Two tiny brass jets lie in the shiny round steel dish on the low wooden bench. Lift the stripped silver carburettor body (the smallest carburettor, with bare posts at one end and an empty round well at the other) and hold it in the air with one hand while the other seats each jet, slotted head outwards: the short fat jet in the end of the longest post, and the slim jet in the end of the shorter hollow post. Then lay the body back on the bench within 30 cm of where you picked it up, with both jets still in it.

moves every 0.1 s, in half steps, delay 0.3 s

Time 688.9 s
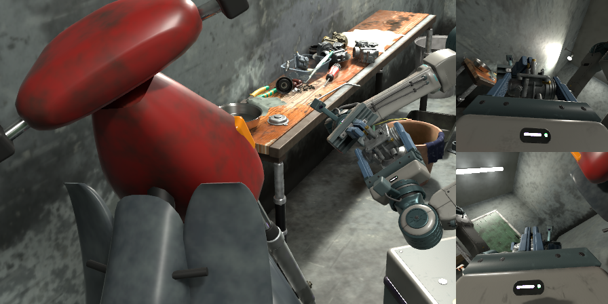C526 R561641548502461408430565471004e639622618 L569646549480457588576436486087e656621513

R502498503494506502500
R502498503489510502500
R502498503485512503500
R502498503484514501500
R502498503484514501500
R504500502488512501500
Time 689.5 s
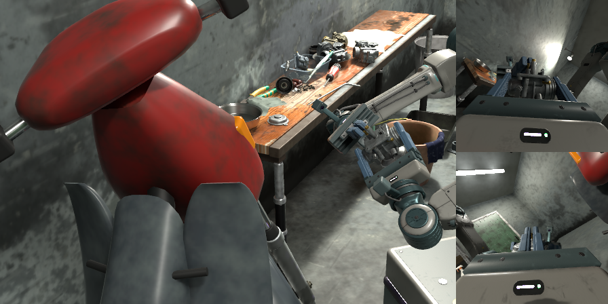C526 R561641549500459409429564471004e639622618 L569646549480457588576436486087e656621513

R506500501494506502500
R506502501
R506502501
hold
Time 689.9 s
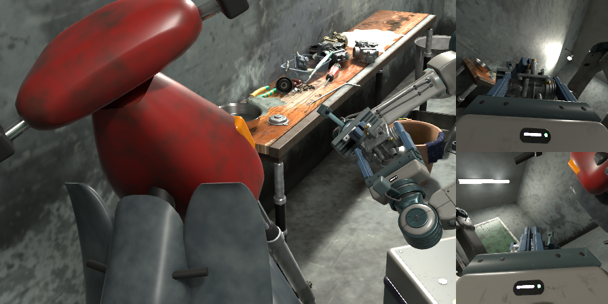C526 R561641549493451413426561471004e640622616 L569646549480457588576436486087e656621513

hold
hold
hold
hold
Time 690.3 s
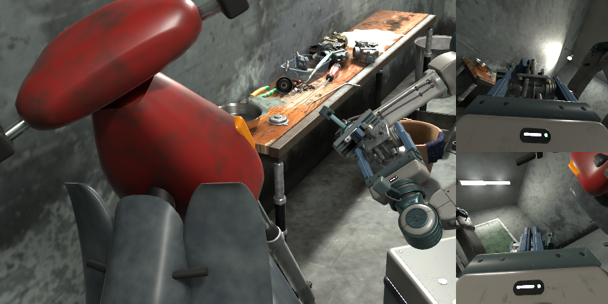C526 R562641549492450414426560471004e641622616 L569646549481458588576436486087e656621513

R503498501500500500516
R502498499
hold
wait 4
R491492518498500501540
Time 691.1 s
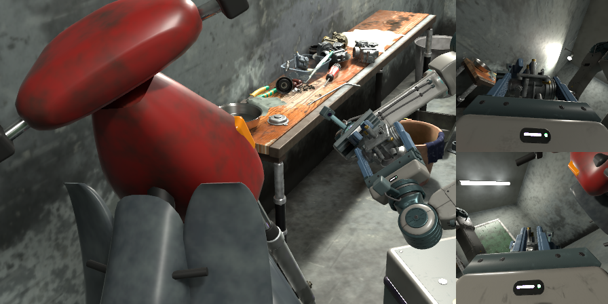C526 R562641549492450414426561471020e641622616 L569646549480457588576436486087e655621513

R481488535501498502540 L501498502498500501500
R480488545508496504540 L501498502494502502500
R489492544519492506540 L502498503488502503500
R507502532528488510540 L504498502483504507500
R524510517536486514540 L506498501477506509500
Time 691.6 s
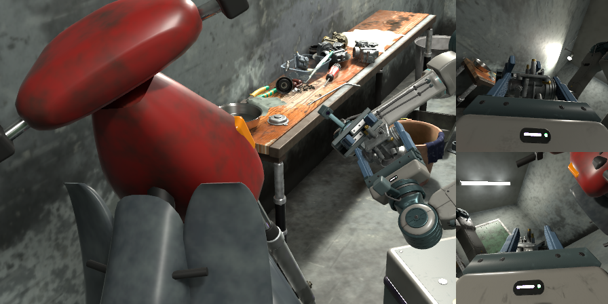C526 R560641551492450414426560471060e640622617 L569646549481458588576436486087e656621513

R536518509540486516520 L506498501472508512500
R541524506542486519500 L506500501467508513500
R541528506542488519500 L505500504464508515500
R541530506542488519500 L505500504464508515500
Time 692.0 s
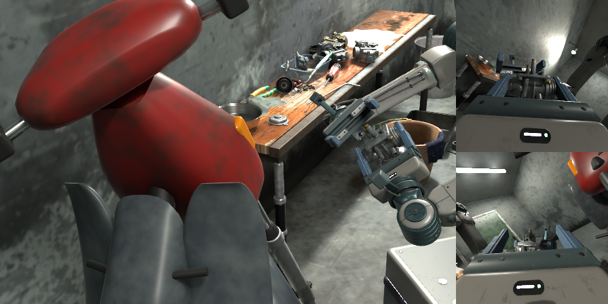C526 R560641557500462408424560475108e639622625 L569646550484465592578438490087e656621512

R537530504544490518500 L505498504467508513500
R534528501545492515500 L506500501472508509500
R532526483542494512500 L506500501478506508500
R528524464537494511500 L504498499485504506500
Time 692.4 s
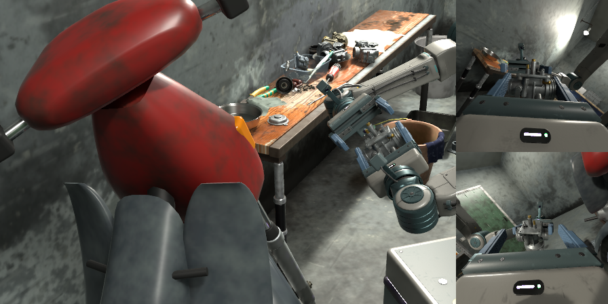C526 R567645558510486401419557484110e644621630 L570647550490483598582443499087e657621512

R524522443526496506500
R518518432 L502496499497502502500
R514512435
R510508447
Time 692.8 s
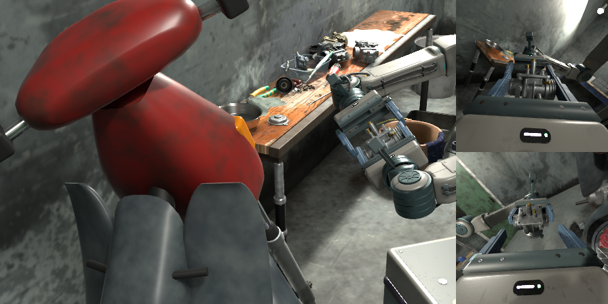C526 R572650556514511402415553494110e649620630 L570647550494497600585447503087e658621512

R506502467
hold
R502498496
hold
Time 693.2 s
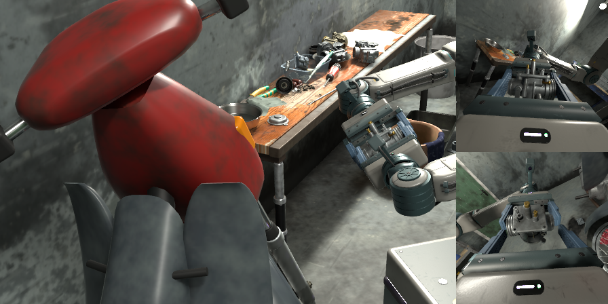C526 R574653546515518403415552496110e651621619 L570647550495499600585448503087e658621513

hold
R503498501500500500460
R502498499500500500460
R502498499500500500460
R502498499
R503498501500500500460
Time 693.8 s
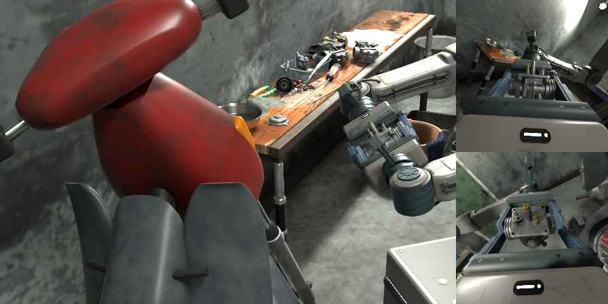C526 R575654544515517403415552496110e651621617 L570647550495499600585448503087e658621513

R501498502501500502490
R501498502501500502490
R500498500500500500490
hold
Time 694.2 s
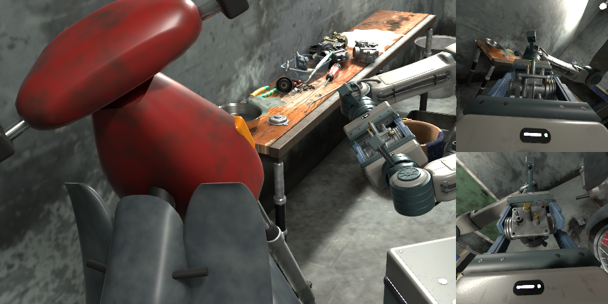C526 R575654544515518403415552496087e651621617 L570647550495499600586448503087e658621512

hold
hold
hold
hold
L503498501500500500521
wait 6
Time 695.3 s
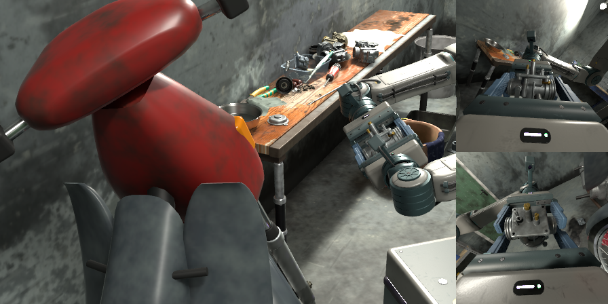C526 R575654544515518403415552496087e651621617 L570647550495499600585448504106e658621513

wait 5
R502498520 L502498479
R499498544501502502500 L504498456
R493502578504508502500 L504498434
R486504599508514504500 L505498429
R481510620513520505500 L504498432
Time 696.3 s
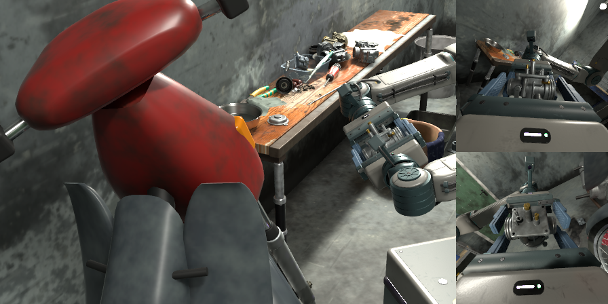C526 R575654544515518403415552496087e651621618 L570647550495499600585448504108e658621512

R476514631516524506500 L505498441
R473516637519528506500 L504498453
R471516639519530506500 L503498466
R471516639519530506500
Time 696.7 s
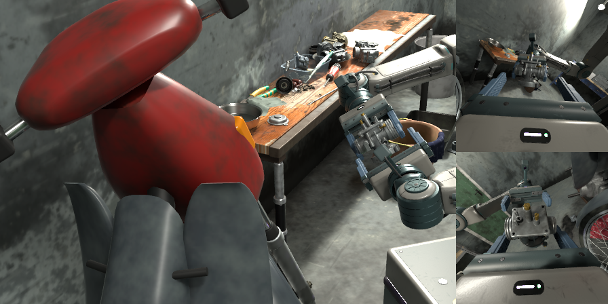C526 R573655559509522403414551504087e653620632 L571647539495499600585448504108e658622503

R471516639519528506500 L502498492
R470516640520528508500
R471516641520530508500
R472516643520530508500
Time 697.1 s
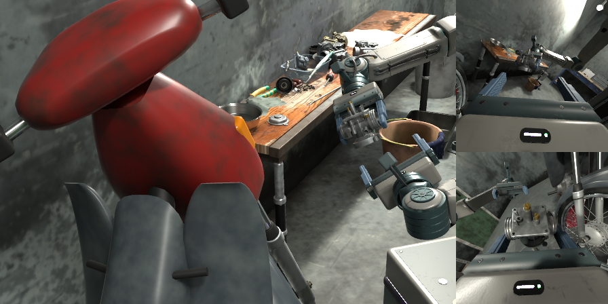C526 R568658582492533406415547523087e656613654 L571647532495499600585448504108e658622497

R472514643519530506500
R472514643519530506500
R471516641520530508500
R472516643520530508500
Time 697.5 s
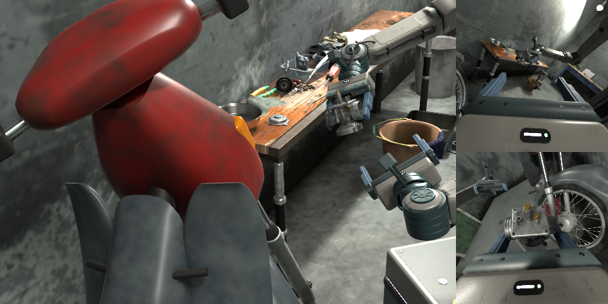C526 R562661606476542413418540542087e657603674 L571647532495499600585448504108e658622497

R472516643520530508500
R471514646520530508500
R473516645520530508500
R473514645519530506500
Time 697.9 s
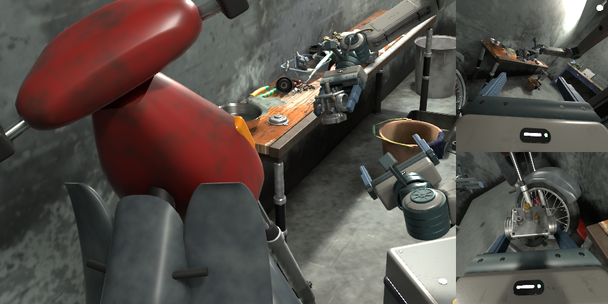C526 R557664629460550423426531559087e656591689 L571647532495499600585448504108e658622497

R473514645521530505500
R473514647522530507500
R474514646522530507500
R475514648520530508500
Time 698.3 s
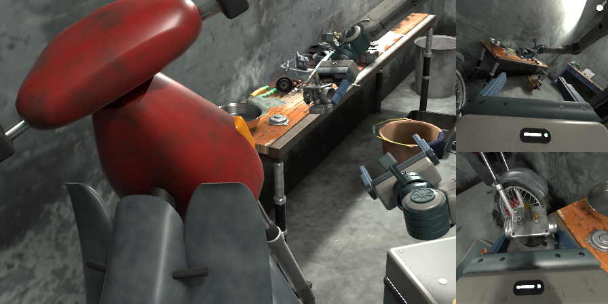C526 R552667653446556437436521574087e653582699 L571647532495499600585448504108e658622497

R475514643520530508500
R472530629519526506500
R472546604515520504500
R474562569
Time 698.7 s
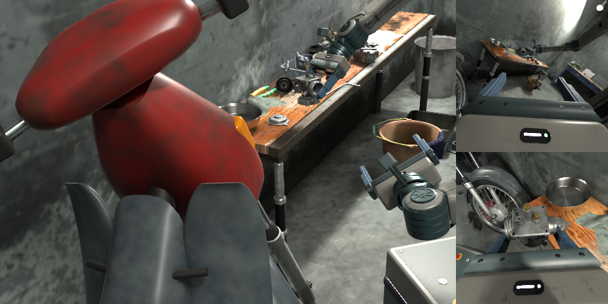C526 R548670678435560454449510585087e650576704 L571647532495499600585448504108e658622497

R480568538504506502500
R489560515
R495546503
R500526500
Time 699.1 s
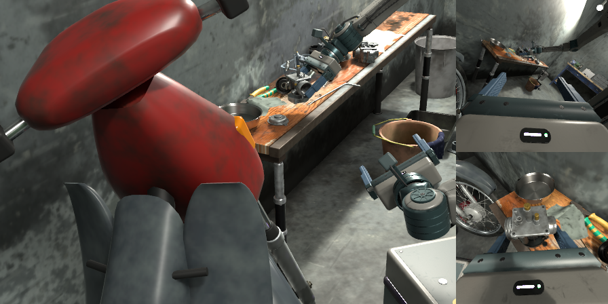C526 R543677697428562467459501591087e646580701 L571647532495499600585448504108e658622497

hold
hold
hold
hold
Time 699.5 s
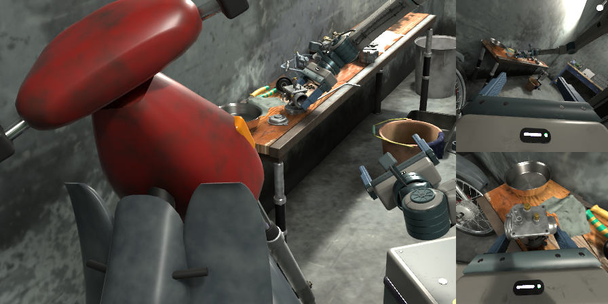C526 R541686699428562469460501592087e642589694 L571647532495499600585448504108e658622497

hold
hold
R503492498
hold
R502492499
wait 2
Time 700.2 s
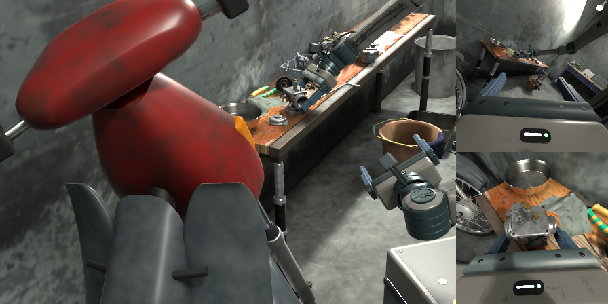C526 R541687699428562469460501592087e642590694 L571647532495499600585448504108e658622497

R502496499
R502498499
R502500499
R502502499
R502502499
hold
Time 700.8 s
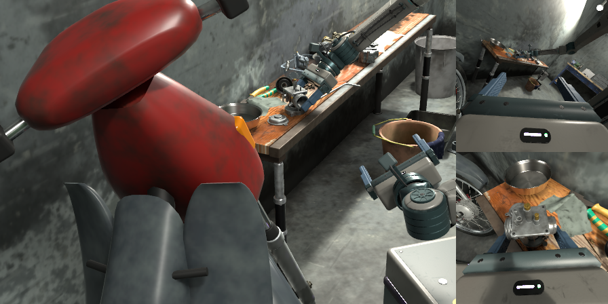C526 R541687699428562469460500592087e642590694 L571647532495499600585448504108e658622497

R502502499
hold
R502506499
R502498499
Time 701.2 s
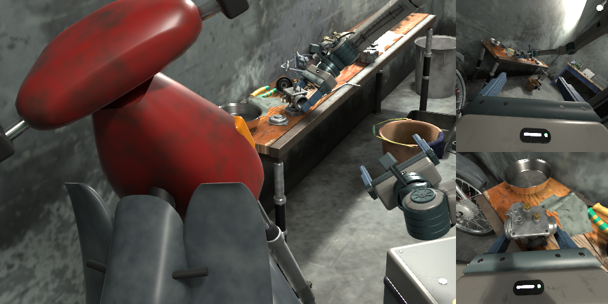C526 R541687699428562469460501592087e642590693 L571647532495499600585448504108e658622497

hold
hold
hold
hold
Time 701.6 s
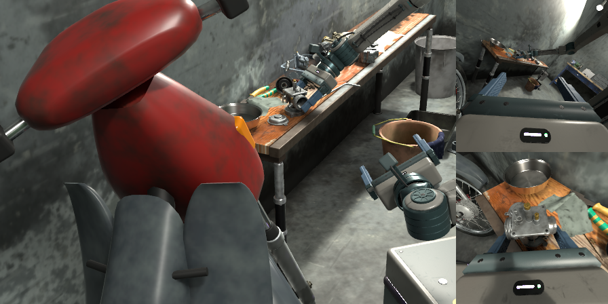C526 R541687699428561468460501592087e641591693 L571647532495499600585448504108e658622497

hold
R502496499500500500517
hold
hold
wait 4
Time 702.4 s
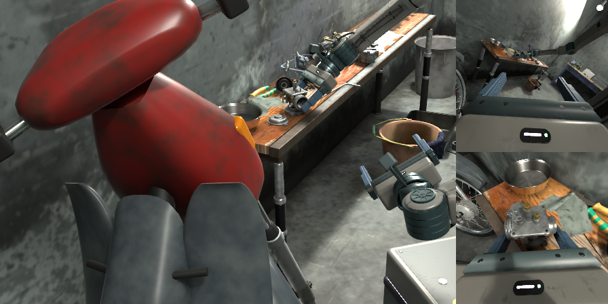C526 R541687699428562468461501592087e642590693 L571647532495499600585448504108e658622497

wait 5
R502498499
R504496499
R518484505
R532470512
R551448521
R559434525
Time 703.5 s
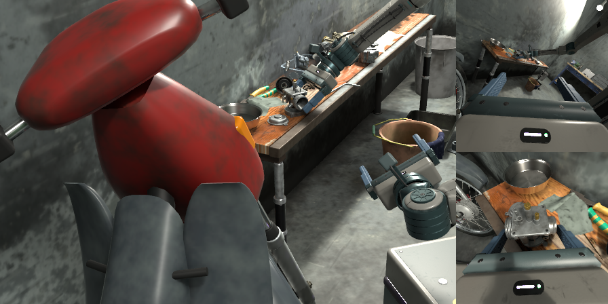C526 R541687699428562468460501592104e642590693 L571647532495499600585448504108e658622497

R557426524
R549428518
R538438513
R527452508
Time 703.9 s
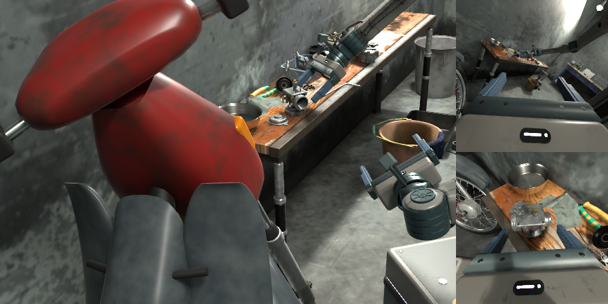C526 R549679702428562469461501592104e647582700 L571647532495499600585448504108e658622497

R516470506
hold
hold
R502496499
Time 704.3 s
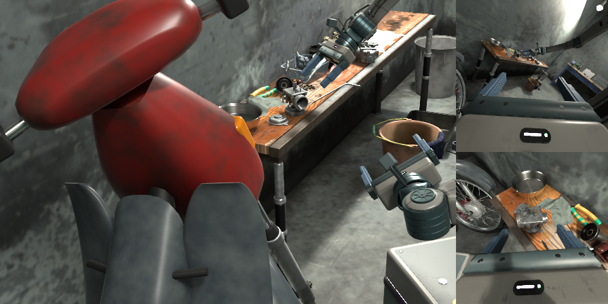C526 R555670705428562469461501592104e651567709 L571647532495499600585448504108e658622497

hold
hold
hold
hold
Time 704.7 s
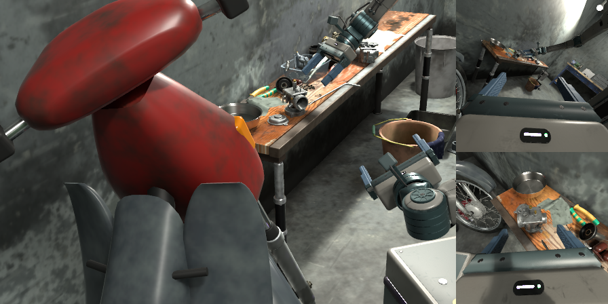C526 R555669705428562468461501592104e651564710 L571647532495499600585448504108e658622497

hold
hold
hold
hold
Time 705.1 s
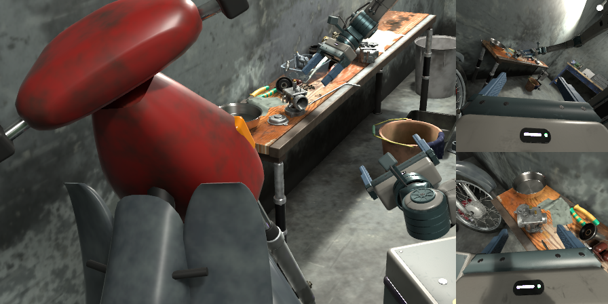C526 R555669705428562468461501592104e651564710 L571647532495499600585448504108e658622497

hold
hold
hold
hold
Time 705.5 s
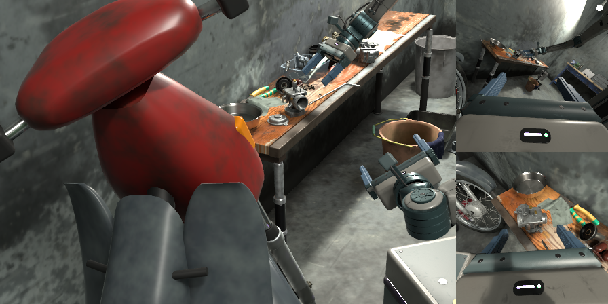C526 R555669705428562468460501592104e651564710 L571647532495499600585448504108e658622497

done
